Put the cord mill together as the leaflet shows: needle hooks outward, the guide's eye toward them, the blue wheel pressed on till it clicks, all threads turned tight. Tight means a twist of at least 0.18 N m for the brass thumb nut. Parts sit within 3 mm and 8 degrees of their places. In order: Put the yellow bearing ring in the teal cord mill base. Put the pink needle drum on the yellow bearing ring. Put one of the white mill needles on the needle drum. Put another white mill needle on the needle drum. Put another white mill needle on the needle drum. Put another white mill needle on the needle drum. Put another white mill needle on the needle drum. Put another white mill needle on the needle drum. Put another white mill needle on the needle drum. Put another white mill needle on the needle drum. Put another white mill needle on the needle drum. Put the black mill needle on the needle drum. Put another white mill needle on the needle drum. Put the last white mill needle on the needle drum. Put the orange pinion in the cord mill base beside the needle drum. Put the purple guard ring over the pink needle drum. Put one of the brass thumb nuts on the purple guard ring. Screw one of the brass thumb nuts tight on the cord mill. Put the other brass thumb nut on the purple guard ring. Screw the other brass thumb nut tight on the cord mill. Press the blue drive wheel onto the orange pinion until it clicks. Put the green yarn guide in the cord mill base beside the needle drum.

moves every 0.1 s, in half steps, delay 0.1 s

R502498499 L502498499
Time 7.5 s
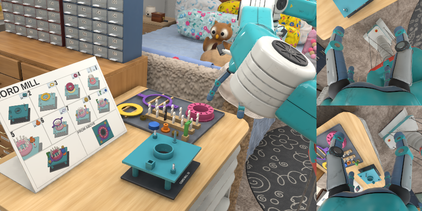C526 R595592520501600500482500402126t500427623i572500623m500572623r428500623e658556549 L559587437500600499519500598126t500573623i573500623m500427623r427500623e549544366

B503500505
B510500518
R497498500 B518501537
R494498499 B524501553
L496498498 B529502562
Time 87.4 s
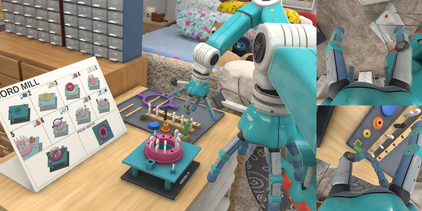C526 R542638520487599508555501583021t500483623i596500609m500517623r405500610e601545547 L550585361501600500490500600126t500573623i573500623m500427623r427500623e559546291

R507524512
R501510504
hold
R502498499
hold
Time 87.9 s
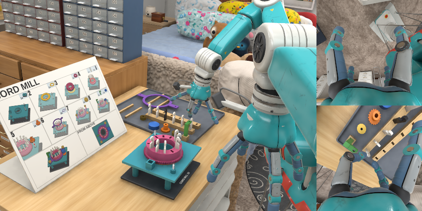C526 R543641522487599509555500584021t500483623i596500609m500517623r405500610e601545547 L550585361500600500490500600126t500573623i573500623m500427623r427500623e559546291

hold
R500498500
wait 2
R501510502
R501522502500498500500
R500526500
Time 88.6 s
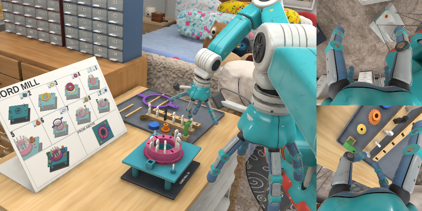C526 R543643522487599509554500584021t500483623i596500609m500517623r405500610e599547548 L549585361500600500490500600126t500573623i573500623m500427623r427500623e559546291

R500522500
R502512499
hold
hold
Rt500504500m500496500
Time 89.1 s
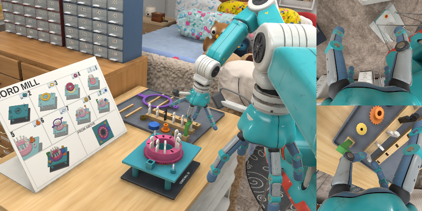C526 R543647522487599508554500584020t500483623i596500609m500517623r405500610e597549549 L549585361500600500490500600126t500573623i573500623m500427623r427500623e559546291

Rt500505500m500495500
Rm500495500
Rt500505500m500494500
Rt500505500m500495500
Rt500503500
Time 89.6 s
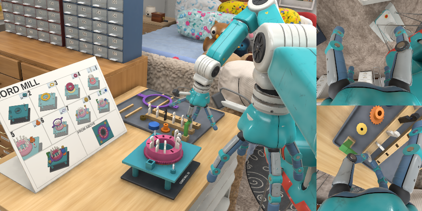C526 R543647522487599508554500584009t500489624i596500609m500512624r405500610e597549549 L549585361500600500490500600126t500573623i573500623m500427623r427500623e559546291

Rt500503498m500493496r499500499
Rt500507495i496500504m500486492r502500501
Rt500511493i495500504m500482489r505500504
Ri495500504m500485490r506500505
R501494502t500512493i495500504m500484490r505500504
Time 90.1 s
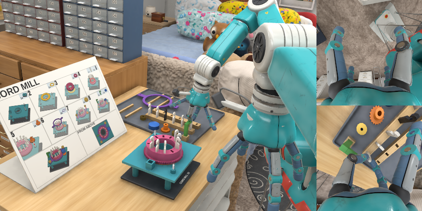C526 R543647522487599508554500584007t500490623i591500612m500510623r411500615e597549549 L549585361500600500490500600126t500573623i573500623m500427623r427500623e559546291

R501482502i495500504r503500502
R500468500i494500504m500484491r503500502
R502456499
R502448499i495500503r503500502
R499442496500502500500i494500503
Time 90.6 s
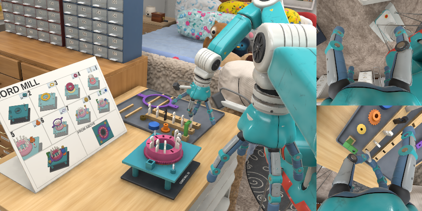C526 R543639522487599509554500584007t500490623i585500617m500510623r415500617e602544546 L549585361501600500490500600126t500573623i573500623m500427623r427500623e559546291

R490440491498504501500
R471438475498512501500t500511494i494500503
R451440459500522500500i494500503
R431456437500532500500
R420470418500542500500
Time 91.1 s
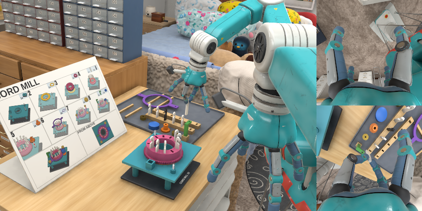C526 R532624513488599510567500575007t500490623i577500621m500510623r417500619e595549549 L550585361500600500490500600126t500573623i573500623m500427623r427500623e559546291

R422476404500546500500e347606506
R432476396500548500500e344592477
R442474388501548502500e348572449
R449474385501550502500e355552423
R451476384500550500500e372518412
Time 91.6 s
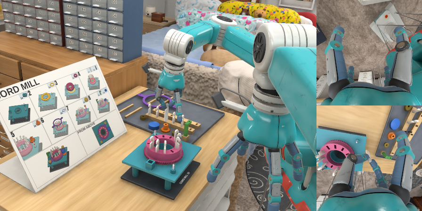C526 R515618485494599515592500538007t500490623i575500622m500510623r417500619e554572540 L549585361500600500490501600126t500573623i573500623m500427623r427500623e559546291

R452478386500548500500e395482405 Le502496499
R459498404500540500500e422484415
R469520428500530500500e446498436
R484530461499518503500e471498466
R497526486e492500490
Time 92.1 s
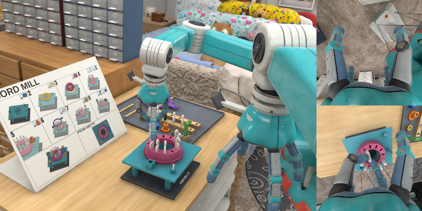C526 R505619462499599517600500506007t500490623i575500622m500510623r417500619e535569520 L549585361501600500490501600126t500573623i573500623m500427623r427500623e559545291

R502514499e500502500
R501506502500500500500
hold
hold
hold
hold
